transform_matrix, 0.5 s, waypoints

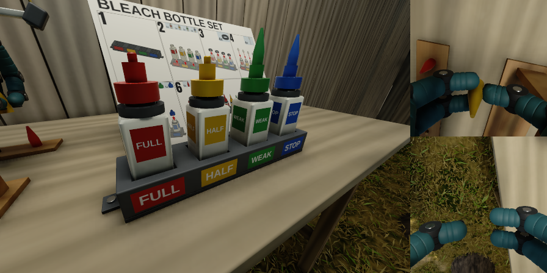R 359 -319 174, 0 1 -100, 94 34 1, 20, tips 0 -19 129, 12 18 131, -12 18 131. L 392 283 96, 0 -1 -100, -80 -60 1, 3, tips 0 11 129, 12 -8 130, -12 -9 131. Base. Head 0 25. Camera 188 0 147, 91 0 -42, 0 -100 0
right matrix: -0.341 0.940 0.005 0.359 0.940 0.341 0.008 -0.319 0.006 0.007 -1.000 0.174; gripper: 0.020; thumb: 0.000 -0.019 0.129; index: 0.012 0.018 0.131; middle: -0.012 0.018 0.131
left matrix: 0.598 -0.801 -0.004 0.392 -0.801 -0.598 -0.007 0.283 0.003 0.007 -1.000 0.096; gripper: 0.003; thumb: 0.000 0.011 0.129; index: 0.012 -0.008 0.130; middle: -0.012 -0.009 0.131
base: 0.000 0.000 0.000
head: -0.001 0.428

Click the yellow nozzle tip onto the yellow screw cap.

right matrix: -0.341 0.940 0.005 0.359 0.940 0.341 0.009 -0.319 0.007 0.008 -1.000 0.174; thumb: 0.000 -0.019 0.130
left matrix: 0.622 -0.783 -0.019 0.383 -0.783 -0.622 -0.002 0.104 -0.010 0.017 -1.000 0.170; gripper: 0.000; thumb: 0.000 0.006 0.127; index: 0.012 -0.004 0.129; middle: -0.012 -0.005 0.129
